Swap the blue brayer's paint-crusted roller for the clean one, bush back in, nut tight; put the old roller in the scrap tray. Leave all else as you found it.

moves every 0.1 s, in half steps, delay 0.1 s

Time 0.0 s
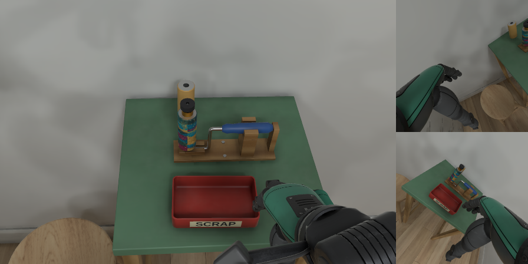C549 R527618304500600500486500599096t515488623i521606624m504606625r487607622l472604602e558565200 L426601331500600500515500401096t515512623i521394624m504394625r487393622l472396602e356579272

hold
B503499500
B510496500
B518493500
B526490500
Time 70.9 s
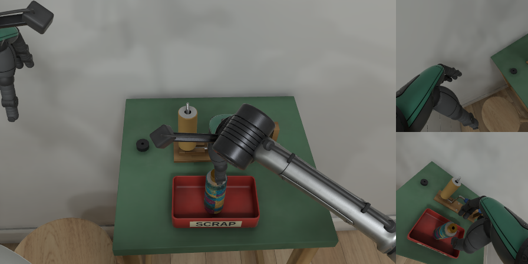C549 R511637350500600500500500600050t515514624i524579625m507579625r490540566l478539559e577599270 L432601359500600500515500401096t515512623i521394624m504394625r487393622l472396602e362579299

R500530502i500495500m500495500
R500534500t500499500i500500501m500499500
R500528500t500504500i500498500m500498499
R500516500t500501501i500499500m500499500
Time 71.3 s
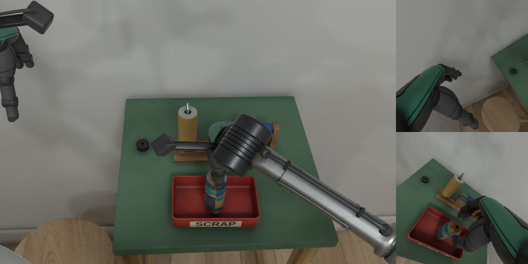C549 R511643350500600500500500600041t515518624i524574626m507574625r490540566l478539559e577600270 L433601359500600500515500401096t515512623i521394624m504394625r487393622l472396602e362579299

R500506500t500502500i500497499m500498500
Rt501507499i500495499m500496499r500500498l501500499
Rt500501500i500500501m500501500r500500501l500500501
Ri500502500m500502500r500500501l500500501
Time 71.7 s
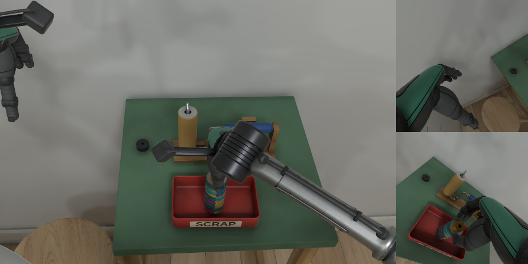C549 R511645350500600500500500600035t515522624i524571625m507571625r490540565l479539559e577600270 L433601359500600500515500401096t515512623i521394624m504394625r487393622l472396602e362579299

Rt499500501i500499500m500499501
Rt500507500i500491499m500491500
Rt500512500i500488500m500489500
Rt500512500i500489500m500488500
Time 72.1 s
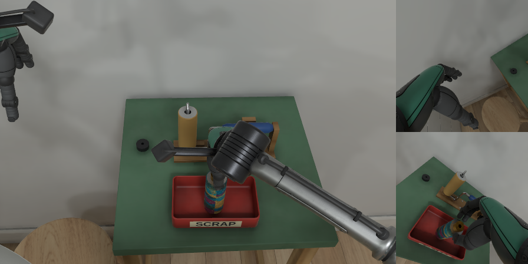C549 R511645350500600500500500600030t515524625i524569625m507569625r490540566l478539560e577600270 L433601359500600500515500401096t515512623i521394624m504394625r487393622l472396602e362579299

Rt500502499i500501500m499500500
Rt501505498i499501499m500501499r500500498l501500498
Rt501510496i499499498m500499497r500500497
Rt501509497m500497498r500500497l501500497
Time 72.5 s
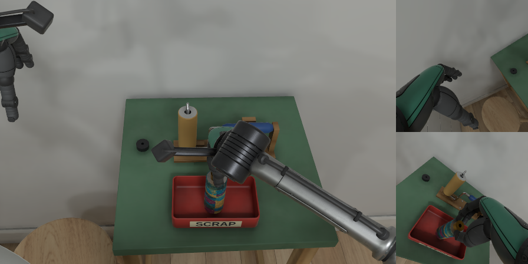C549 R511645350500600500500500600019t515530624i524564625m506564625r490540566l479539560e577600270 L433601358500600500515500401096t515512623i521394624m504394625r487393622l472396602e362579299

Rt501509498i499494499m500494499r500500497
R500492500t500508498r500500497l501500497
R498482502m500495498r500500497
R494466510r500500497l500500498
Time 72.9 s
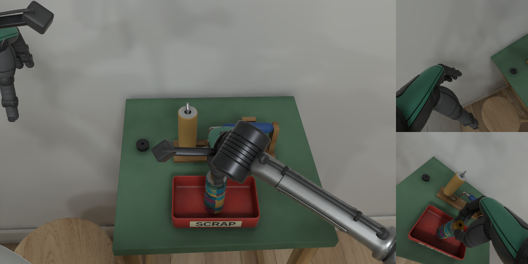C549 R511644350500600500500500600017t515531624i523563625m507563625r490540562l479539556e577600270 L433601359500600500515500401096t515512623i521394624m504394625r487393622l472396602e362579299

R489454524r500500497l500500498
R479452549e481456553 Le500500502
R470456573r500501498l500501498e470442569
R464462589e458434577
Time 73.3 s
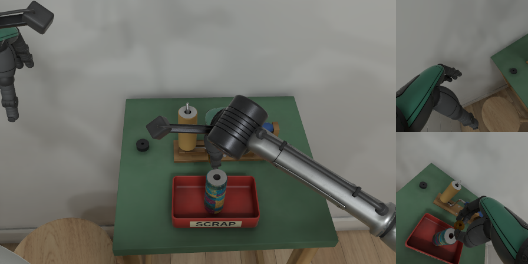C549 R509636356500600500500500600017t515531624i523563625m507563624r491540559l479539553e575595276 L433600358500600500515500401096t515512623i521394624m504394625r487393622l472396602e362579299

R461470595
R461470595m499496499r499501499l500501499
R464474585
R474480563
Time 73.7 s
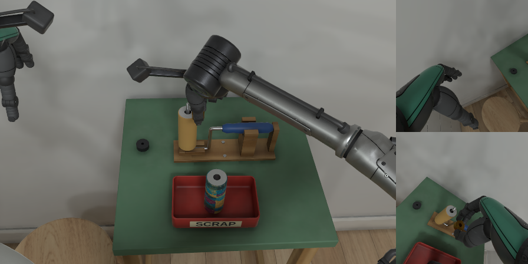C549 R501629376501600499500501600017t515531624i523563625m506563624r490541557l479541552e564582293 L433601359500600500515500401096t515512623i521394624m504394625r487393622l472396602e362580300

R483486540r500502499l500501499
R493494520
hold
hold
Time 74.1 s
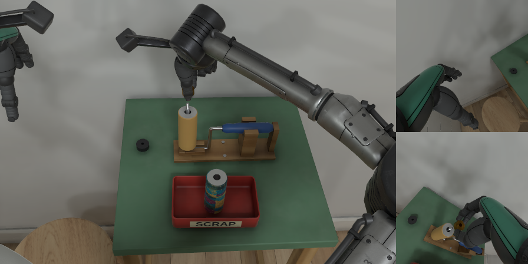C549 R497626386500600499500501600017t515531624i523563625m506563625r490542556l478542551e557579300 L433601359500600500515500401096t515512623i521394624m504394625r487393622l472396602e362580300

hold
hold
R500506500502500502500
R500512498504500504500
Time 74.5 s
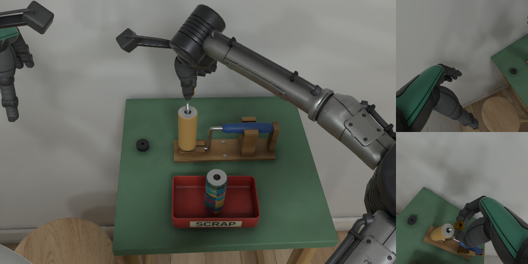C549 R497626386500600500500500600017t515531624i523563625m506563625r490543556l478542551e557579300 L433601359500600500515500401096t515512623i521394624m504394625r487393622l472396602e362580300

R502520498504500504500
R502522498e508506494
R502522498502500502500e504502496
R500520500 Le500494498
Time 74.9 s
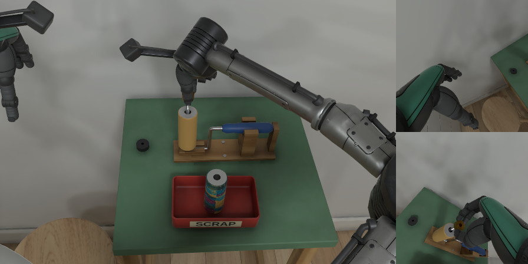C549 R497630385498600502500498600017t515531624i523563625m506563625r490543556l478542551e559581299 L433601359500600500515500401096t515512623i521394624m504394625r487393622l472396602e362580300

R500522500
R500524498
R500526498
R500524500
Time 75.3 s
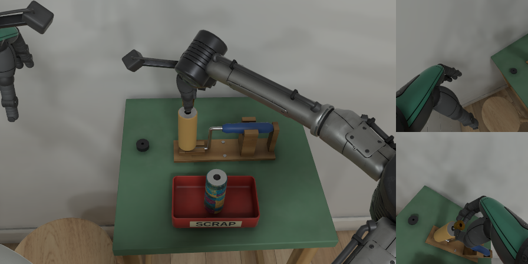C549 R497635385497600503500497600017t515531624i523563625m506563625r490543556l478542551e559582299 L432601358500600500515500401096t515512623i521394624m504394625r487393622l472396602e362579299

R500518500
R500512500
hold
hold
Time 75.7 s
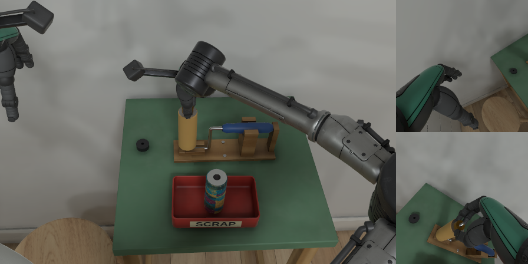C549 R497639385497600503500497600017t515531624i523563625m506563625r490543556l478542551e559583300 L432601359500600500515500401096t515512623i521394624m504394625r487393622l472396602e362579299

hold
Rt500506499i500496499
Rt500502500i500499500m500499500
Rt500499500i500501500m500501500
Rt500499500i500502500m500502500
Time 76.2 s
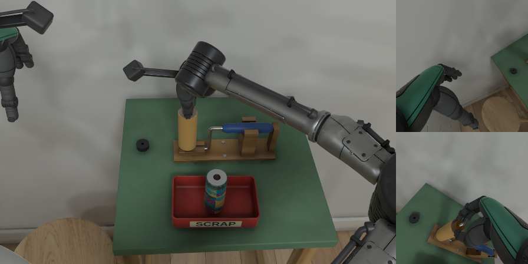C549 R497639385497600503500497600017t515531624i524563625m506563625r490543556l478542551e559583300 L432601358500600500515500401096t515512623i521394624m504394625r487393622l472396602e362579299

Rt500498500i500502500m500502500
Rt500497500i500503500m500503500
Rt500493500i500506500m500506500r500499501l500499501
Rt500488500i500508500m500508500r500497503
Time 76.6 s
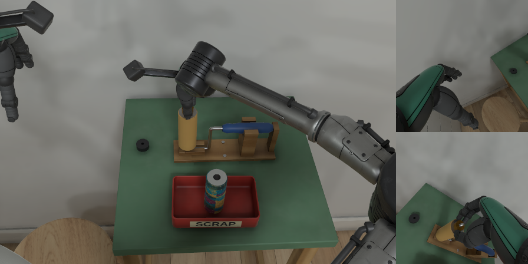C549 R497639385497600503500497600021t515529624i524566625m506566625r490543556l478542551e559583300 L432601358500600500515500401096t515512623i521394624m504394625r487393622l472396602e362579299

Rt500488500r500498506l501498505
Rt500494500r500499504l500499503
Rt500499500m501502500r500500503l501499506
Rt500502500i500501500r500500502
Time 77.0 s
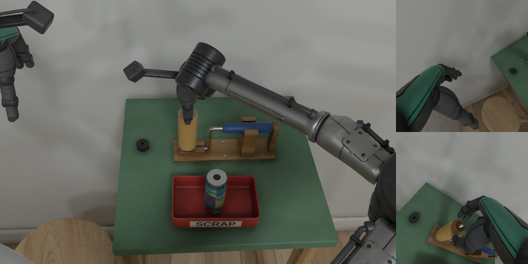C549 R497640386497600503500497600041t515517624i524573625m506573625r490540561l478540555e559583300 L433601359500600500515500401096t515512623i521394624m504394625r487393622l472396602e362579299

R500496500r500500502l501499504
R498490500r500500502
R490482500r500500502
R468484501498500498500r500500502
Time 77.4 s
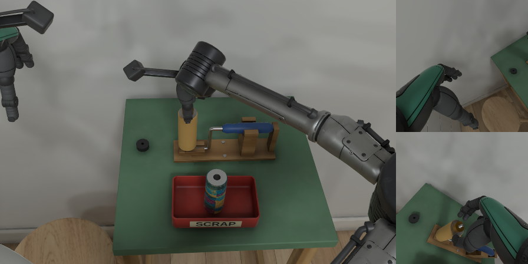C549 R497639386497600503500497600040t515519624i524574625m507575625r490540564l479539559e559583300 L433601359500600500515500401096t515512623i521394624m504394625r487393622l472396602e362579299

R444496504r500500502
R422516506496500496500e443482548
R410534506496500496500e431486554
R418552504e437498548
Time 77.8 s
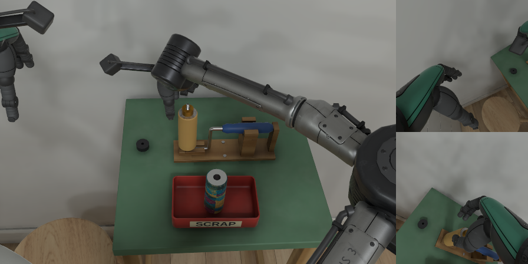C549 R486638386499600501500499600040t515519624i524574625m507575625r490540566l479539559e552580306 L433601358500600500515500401096t515512623i521394624m504394625r487393622l472396602e362579299

R436566502
R462576503
R484580500
R496566500
